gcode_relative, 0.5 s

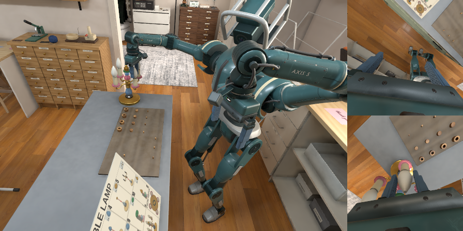R 450 -402 228, 0 0 -100, 69 72 1, 41. L 370 348 401, 0 0 -100, 0 -100 0, 110. Base. Camera 688 653 763, -34 -71 -62, -92 40 5

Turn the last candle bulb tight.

T1 G91 G1 X0.0 Y0.3 Z-0.1 A0.0 B0.0 C1.6 S39.2
